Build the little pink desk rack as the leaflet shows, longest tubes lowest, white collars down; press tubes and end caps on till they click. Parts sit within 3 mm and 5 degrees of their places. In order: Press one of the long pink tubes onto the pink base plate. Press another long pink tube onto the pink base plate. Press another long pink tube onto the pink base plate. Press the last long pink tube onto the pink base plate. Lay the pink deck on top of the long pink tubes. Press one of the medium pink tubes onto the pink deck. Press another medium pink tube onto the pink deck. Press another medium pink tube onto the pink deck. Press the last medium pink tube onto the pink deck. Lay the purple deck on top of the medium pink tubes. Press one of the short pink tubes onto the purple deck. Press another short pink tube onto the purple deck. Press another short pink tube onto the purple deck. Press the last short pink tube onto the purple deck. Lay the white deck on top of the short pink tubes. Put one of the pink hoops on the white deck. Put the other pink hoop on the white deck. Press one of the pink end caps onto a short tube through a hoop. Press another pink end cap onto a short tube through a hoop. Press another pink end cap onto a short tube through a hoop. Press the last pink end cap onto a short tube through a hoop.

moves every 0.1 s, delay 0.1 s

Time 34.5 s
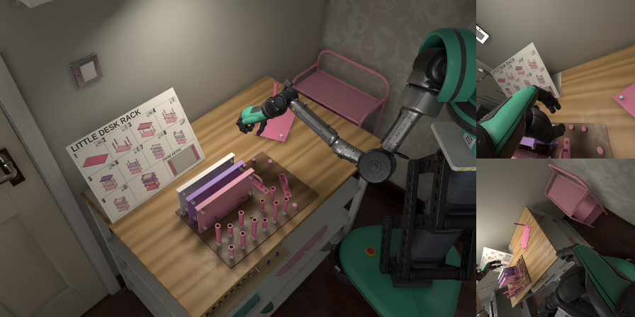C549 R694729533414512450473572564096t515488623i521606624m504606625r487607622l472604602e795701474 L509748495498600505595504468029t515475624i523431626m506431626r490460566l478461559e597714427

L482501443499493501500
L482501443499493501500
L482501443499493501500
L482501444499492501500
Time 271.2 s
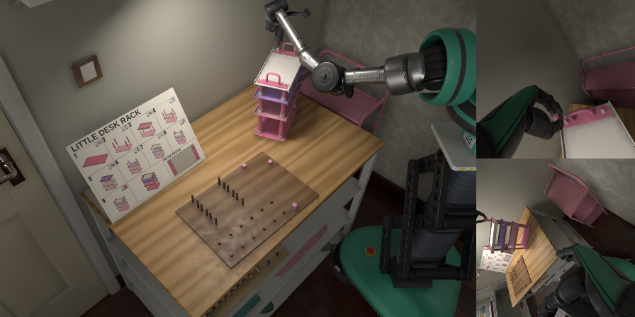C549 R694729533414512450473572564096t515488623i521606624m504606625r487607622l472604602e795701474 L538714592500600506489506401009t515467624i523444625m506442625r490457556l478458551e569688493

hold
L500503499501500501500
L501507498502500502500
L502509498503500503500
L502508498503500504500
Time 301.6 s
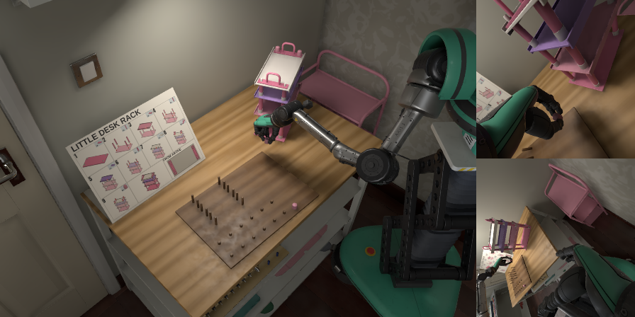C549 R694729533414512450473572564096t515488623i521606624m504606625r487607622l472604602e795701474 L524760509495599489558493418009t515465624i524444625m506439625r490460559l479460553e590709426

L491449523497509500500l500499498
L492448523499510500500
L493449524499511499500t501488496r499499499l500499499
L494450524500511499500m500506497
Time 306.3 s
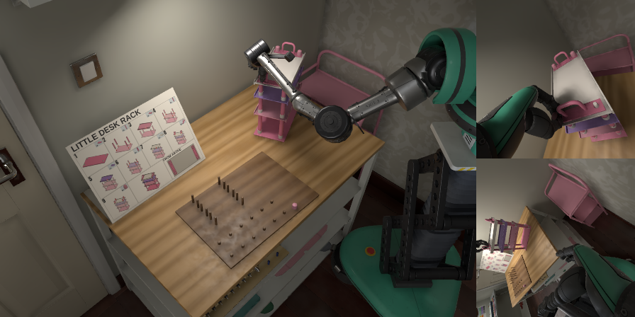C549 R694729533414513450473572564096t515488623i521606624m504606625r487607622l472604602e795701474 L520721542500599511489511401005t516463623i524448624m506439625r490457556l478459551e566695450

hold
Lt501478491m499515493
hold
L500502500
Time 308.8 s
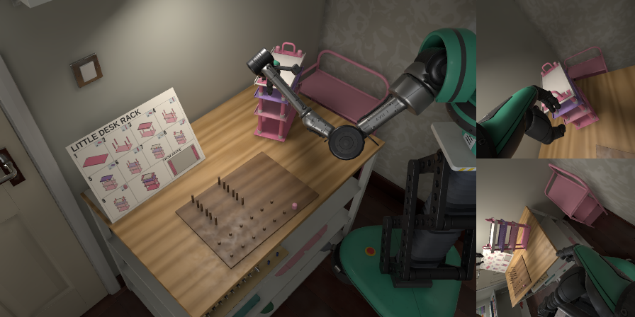C549 R694729533414512450473572564096t515488623i521606624m504606625r487607622l472604602e795701474 L528717514504599512472513405032t515477624i524430625m506430625r490460566l479461559e576702436

L512535456499504499500
L512535457499504500500
L512536457499504500500
L512535458499504500500
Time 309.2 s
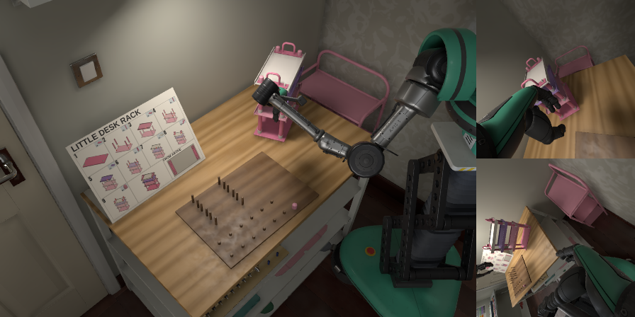C549 R694729533414513450473572564096t515488623i521606624m504606625r487607622l472604602e795701474 L533732496504599512467512406032t515477624i524430625m506430625r490460566l479461559e588708426

L512535459499504500500
L512536459498504500500
L512536459498504500500
L512536459498504500500
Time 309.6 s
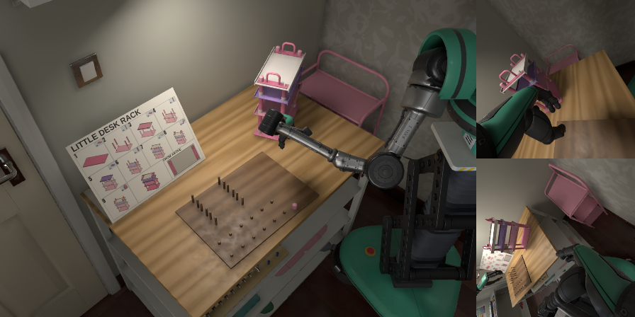C549 R694729533414512450473572564096t515488623i521606624m504606625r487607622l472604602e795701474 L539747479505599510462511408032t515477624i524430625m506430625r490460566l479461559e598709419

L511536460499504500500
L511537460499504500500
L512537460498505501500
L512537460498505501500
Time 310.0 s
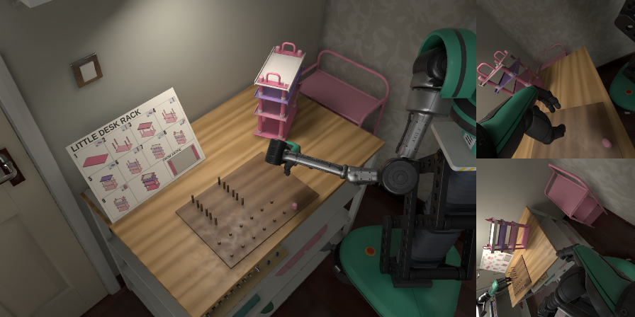C549 R694729533414513450473572564096t515488623i521606624m504606625r487607622l472604602e795701474 L543762463505600508456509411032t515477624i524430625m506430625r490460566l479461559e606709415

L511537462498506502500
L509536467498506502500
L505527479498504501500
L502516492
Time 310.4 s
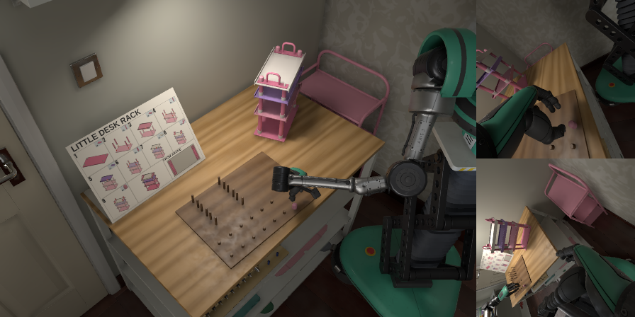C549 R694729533414513450473572564096t515488623i521606624m504606625r487607622l472604602e795701474 L547776450503600506450506414032t515477624i524430625m506430625r490460566l479461559e609709413

L500507500
L500503501
hold
hold
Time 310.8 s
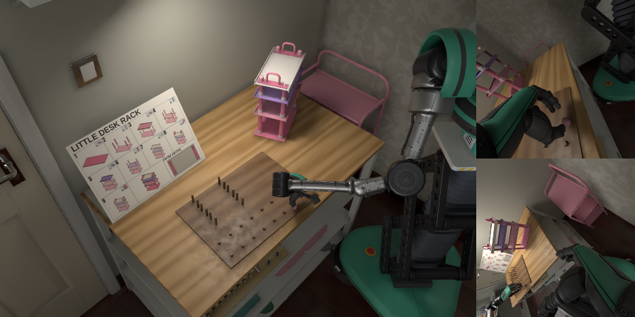C549 R694729533414512450473572564096t515488623i521606624m504606625r487607622l472604602e795701474 L547778450503600505450506414032t515477624i524430625m506430625r490460566l479461559e608709414

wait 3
L500507500t500499500i500501500
L499515500t500494499i500503499m500502499r500500499
L499520500t500498500i500502500m500502500r500500501
L499520500t500497500r499500500
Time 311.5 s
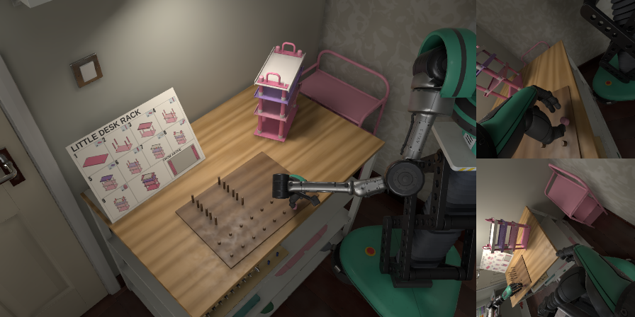C549 R694729533414512450473572564096t515488623i521606624m504606625r487607622l472604602e795701474 L547782449503600505450506414028t515474624i524432625m506431625r490460565l479461559e607710416

L500514500t501494499i499503500m500503500r500500498l500500499
L500505500t500500501i500501500m501500500r499500500l500500501
Lt500495499i500503499m500503499r500500499l500500499
Lt499501500i500502500m500502500r500500501l500500501
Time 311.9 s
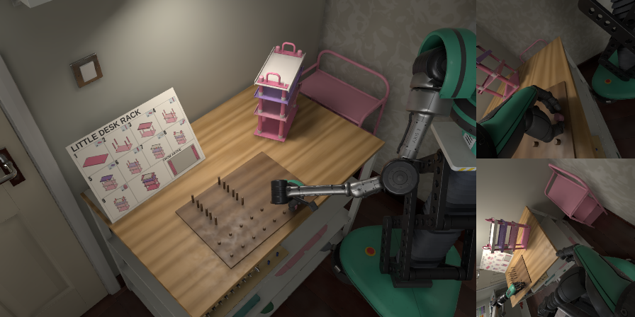C549 R694729533414513450473572564096t515488623i521606624m504606625r487607622l472604602e795701474 L547787449503600505450506414023t515471624i523434625m507433625r490460565l478461559e606711417

Lt500496500i500504500m500504500
Lt500498501m500503501r500500501
Li500504501m500504501l501500500
Lt500496500i500504500m500504500
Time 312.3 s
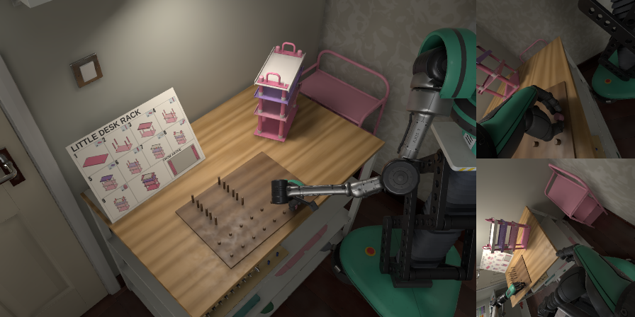C549 R694729533414513450473572564096t515488623i521606624m504606625r487607622l472604602e795701474 L547787449503600505450506414016t515468624i524438625m506436625r490460566l478461560e606711417

Lt500495500i500505500m500505500
Lt500499500i500506500m500506500
Lt500497499i500502499m500502499
Lt501491497i499503498m500503498r500500498l500500499
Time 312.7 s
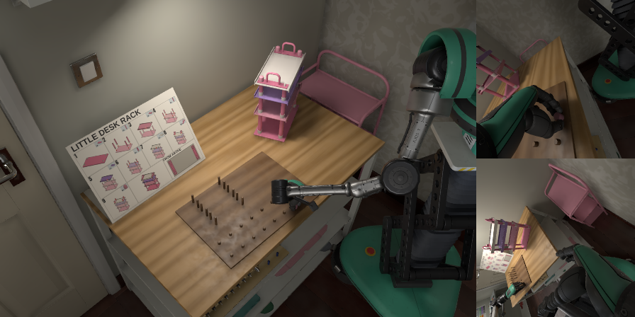C549 R694729533414512450473572564096t515488623i521606624m504606625r487607622l472604602e795701474 L547787449503600505450506414012t515468625i524442626m507440626r490460566l479461559e606711417

Lt501484495i499504498m499504497r500500497l500500497
L500497501t501484495i499505498m499506497l501500497
L500481506i499507498r500500497
L500464513t501487496i498508497m500507497r500500497l501499498
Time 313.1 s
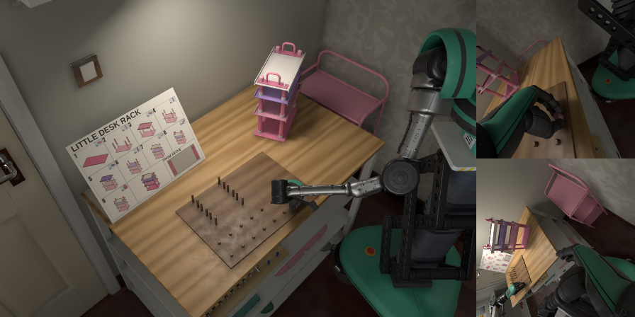C549 R694729533414513450473572564096t515488623i521606624m504606625r487607622l472604602e795701474 L547786450503600505450506414009t515464624i524441625m506440625r490460563l479461557e607711416

L499456525500498500500t501488496l500500498
L498457536500496500500r500500497l500500498
L497460544500494499500l500500498
L497462546499493499500r500499497l500499498
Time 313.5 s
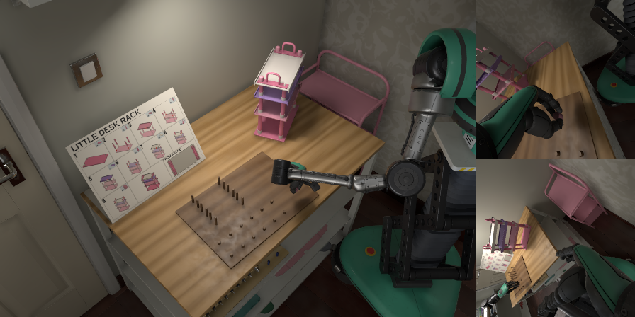C549 R694729533414512450473572564096t515488623i521606624m504606625r487607622l472604602e795701474 L546769461502600505453505412009t515465624i523441625m506440625r490460560l479461554e608710415

L497462546500493499500
L497462546500493499500
L497463546500493499500r500499498l500499498
L497464546500494499500
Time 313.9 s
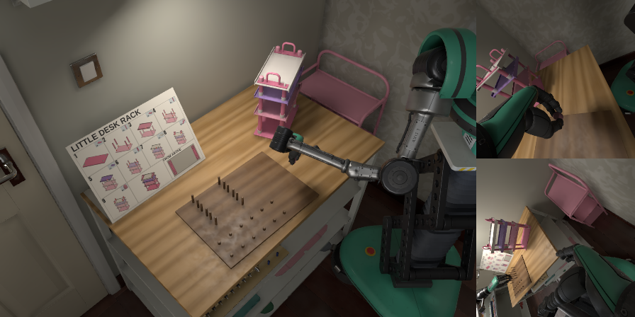C549 R694729533414513450473572564096t515488623i521606624m504606625r487607622l472604602e795701474 L545753480504600504462505408009t515465624i523441625m506441625r490459558l478460553e603711419

L497464546501494500500
L497464547501494500500r500498499l500499499
L497464547501495500500
L497463546500495500500
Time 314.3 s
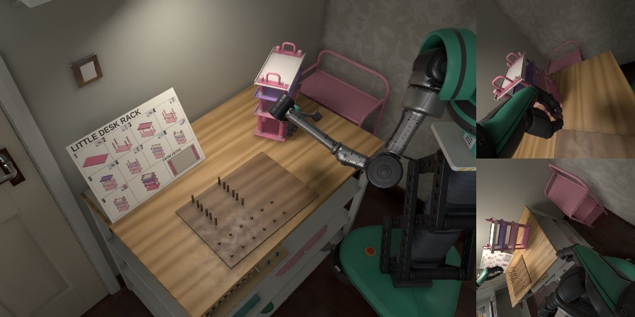C549 R694729533414513450473572564096t515488623i521606624m504606625r487607622l472604602e795701474 L543738499504600504470505405009t515465624i523441625m506441625r490458556l478458551e593711426

L497464546500494500500
L497464547501494501500
L497464547501494501500
L497465546501493501500
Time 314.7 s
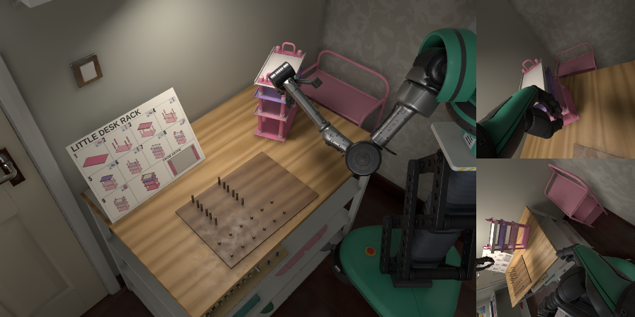C549 R694729533414513450473572564096t515488623i521606624m504606625r487607622l472604602e795701474 L542723518503600505477505403009t515465624i523441625m506441625r490457556l478458550e581708437

L497470544501492501500
L497477538501491502500
L498491523
L500505509
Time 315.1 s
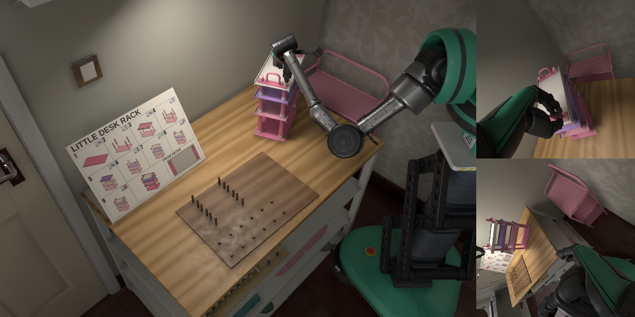C549 R694729533414513450473572564096t515488623i521606624m504606625r487607622l472604602e795701474 L541712535501600505488505401009t515465624i523441625m506441625r490457556l478458550e573703446

L500509500501499500500
L500506499
hold
hold
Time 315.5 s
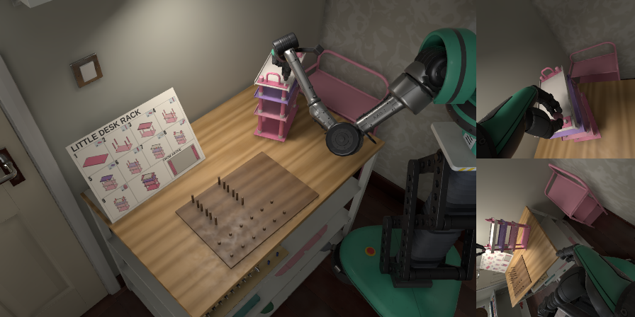C549 R694729533414513450473572564096t515488623i521606624m504606625r487607622l472604602e795701474 L540715536501600506489506401009t515465624i523441625m506441625r490457556l478458550e574704445

hold
L500504499500500499500
L500507498500500498500
L499508498500500497500
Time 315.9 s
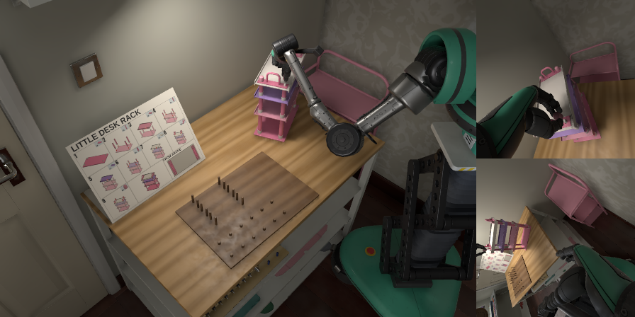C549 R694729533414512450473572564096t515488623i521606624m504606625r487607622l472604602e795701474 L541716535502600506490506401009t515465624i523441625m506441625r490457556l478458550e575705445

L499507498
L499507499500500499500
L500507500500500499500
L500507500
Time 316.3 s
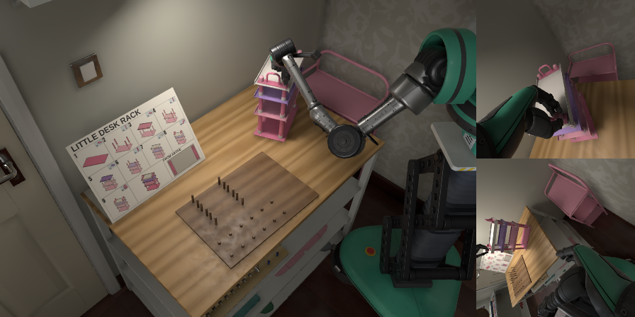C549 R694729533414513450473572564096t515488623i521606624m504606625r487607622l472604602e795701474 L540719535504600506490506401009t515465624i523441625m506441625r490457556l478458550e576706445

L500507500
hold
hold
hold
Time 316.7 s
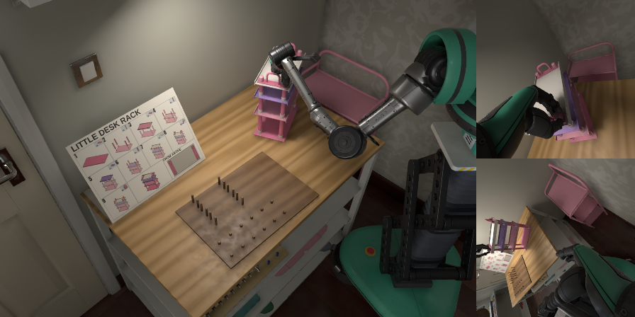C549 R694729533414513450473572564096t515488623i521606624m504606625r487607622l472604602e795701474 L540721535504600506490506401009t515465624i523441625m506441625r490457556l478458550e576706444

L500504500t501484494i499509497m500507497l501500501
L500508500t502475490i498513496m500511495
L501510500t502474489i498514495m500512494
L501513500r499500500
L500513500
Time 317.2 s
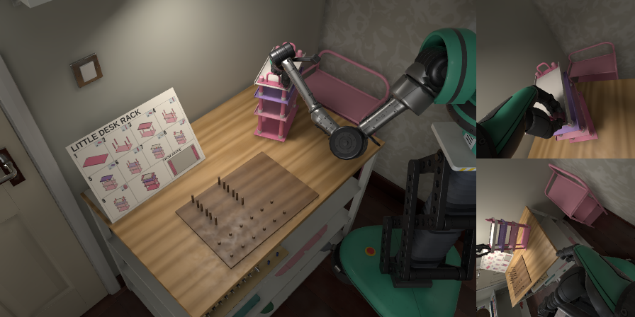C549 R695729533414512450473572564096t515488623i521606624m504606625r487607622l472604602e795701474 L540722535503600507490507401007t515464624i524443625m507441625r490457556l478458551e577707444

L500511500t504474488m499512494
L500504500
L500497500
L500496500
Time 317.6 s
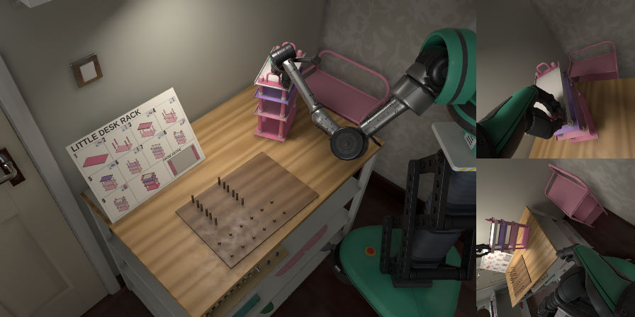C549 R694729533414512450473572564096t515488623i521606624m504606625r487607622l472604602e795701474 L540722535503600506489507401007t515464624i525443625m507441625r490457556l478458551e577707444

L500496500
hold
hold
hold
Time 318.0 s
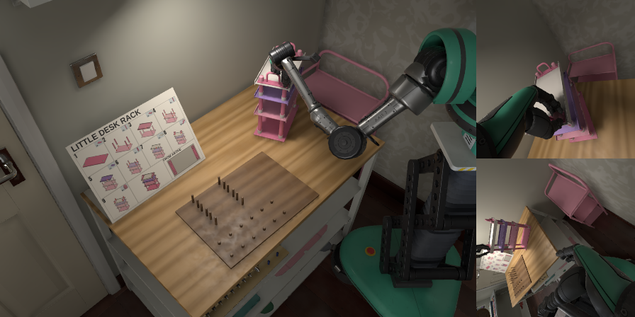C549 R694729533414512450473572564096t515488623i521606624m504606625r487607622l472604602e795701474 L540721535504600506490506401007t515464623i525443625m507441625r490457556l478458551e576707444

L500499500
L500500500
L500503500
L500508500
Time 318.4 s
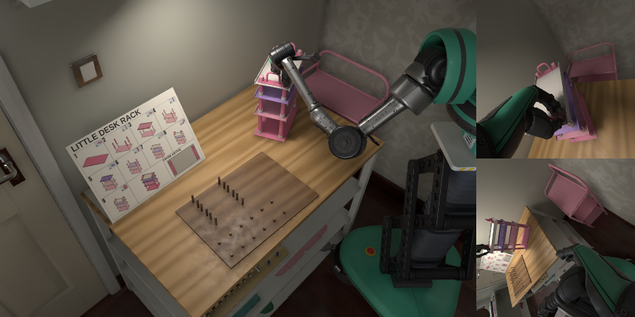C549 R694729533414513450473572564096t515488623i521606624m504606625r487607622l472604602e795701474 L540721535504600506490506401007t515464623i525443625m507441625r490457556l478458551e576707444

L501510500
L501512500
L500512500
L500510500
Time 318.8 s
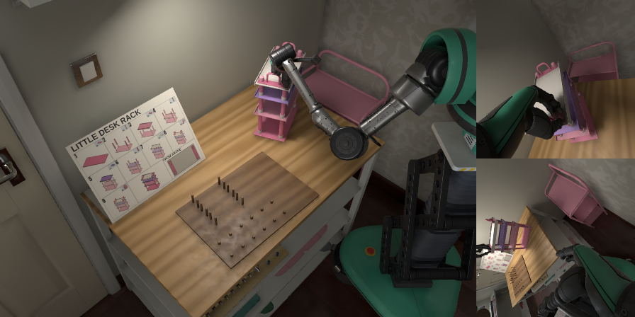C549 R695729533414512450473572564096t515488623i521606624m504606625r487607622l472604602e795701474 L540722535503600507489508401007t515464624i525443625m507441624r490457556l478458551e577707444

L499503500
L500495500
L500493500
hold
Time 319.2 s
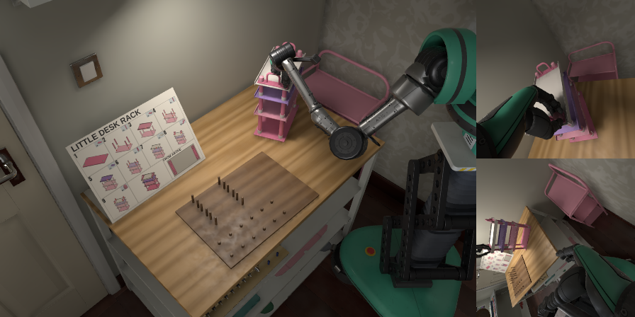C549 R694729533414512450473573564096t515488623i521606624m504606625r487607622l472604602e795701474 L540721535504600506489506401007t515464623i525443625m507441624r490457556l478458551e576707444

hold
hold
L500499500
hold
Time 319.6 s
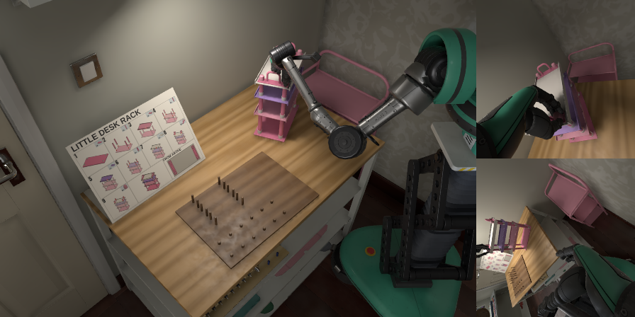C549 R694729533414512450473572564096t515488623i521606624m504606625r487607622l472604602e795701474 L541721535504600506490506401007t515464623i525443625m507441625r490457556l478458551e576706445

hold
L500502500
L500504500t502480493i497509497m499510496
Lt501493498i499503499m500503499
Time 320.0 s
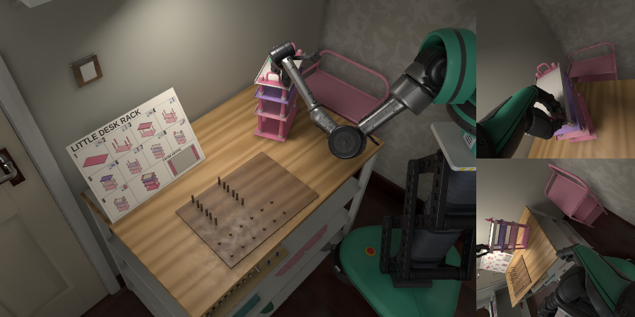C549 R694729533414513450473572564096t515488623i521606624m504606625r487607622l472604602e795701474 L540721535504600506490506401007t515464623i525443625m507441625r490457556l478458551e576707445

L500501500t500501500i500499500m500499500
hold
Lt500501500i500498500m500498500
Lt500501500i500498500m500498500
Lt500505500i500493500m500494500r500501501l500501501
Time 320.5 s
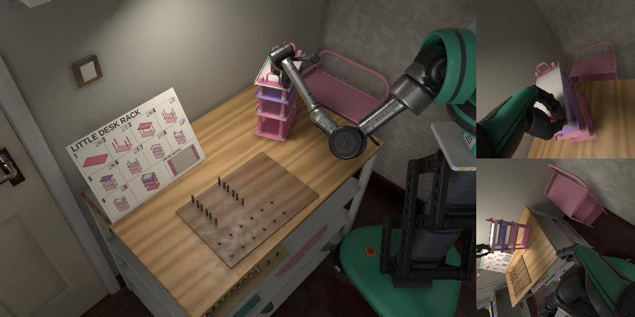C549 R694729533414513450473572564096t515488623i521606624m504606625r487607622l472604602e795701474 L540722535504600506490506401013t515467624i525440625m507438625r490457556l478458551e576707444

Lt500506500i499493500m500494500r500500503l500500503
Li499495500m500496500r500501504l500501504
Lm500499500r501503504l500501503
L501498499t500503500i500498500m500499500r500502506l501503504
